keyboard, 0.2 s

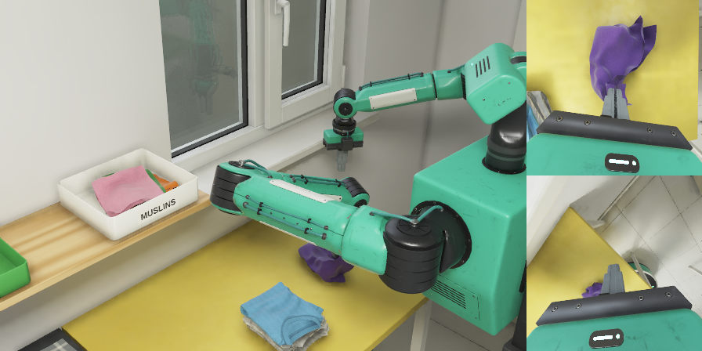R 235 951 1739, -1 100 0, 98 1 21, 0. L 197 1046 1434, -10 97 20, 92 1 40, 2. Base. Camera 1907, 0 49 87, 100 0 0

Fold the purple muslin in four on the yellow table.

L> d7 f13 s16 x2
